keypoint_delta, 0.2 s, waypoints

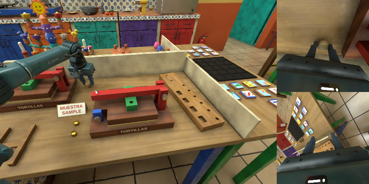R 424 196 205, 26 85 45, -22 51 -83, 52. L -273 394 594, 3 97 24, -99 0 10, 36. Base. Head 20 38. Camera 425, 0 61 79, 100 0 0

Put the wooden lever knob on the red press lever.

R500500500 L500500500536500496464500504 B500500500 E500500
